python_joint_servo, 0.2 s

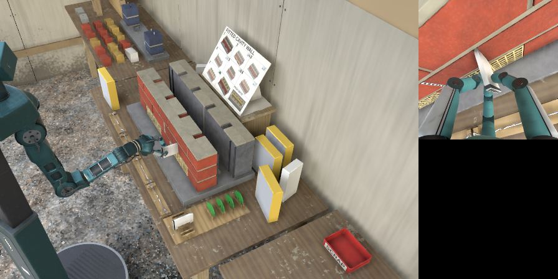R joints 25 1 106 38 -26 121, 564 -198 919, 68 -36 -64, -72 -18 -67, 11, tips 0 -14 153, 13 7 153, -12 7 153. Torso joints 681. Base. Camera -422 -1128 2245, 61 41 -68, 56 -83 0
arm.servo_j([0.436, 0.024, 1.847, 0.670, -0.452, 2.119])
arm.gripper.move(0.011)
arm.move_thumb(0.000, -0.014, 0.153)
arm.move_index(0.013, 0.007, 0.153)
arm.move_middle(-0.012, 0.007, 0.153)
torso.move(0.681)
base.move(0.000, 0.000, 0.000)

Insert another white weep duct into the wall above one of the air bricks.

arm.servo_j([0.440, 0.094, 1.765, 0.696, -0.444, 2.091])
arm.gripper.move(0.000)
arm.move_thumb(0.000, -0.011, 0.152)
arm.move_index(0.004, 0.002, 0.148)
arm.move_middle(-0.008, 0.004, 0.151)
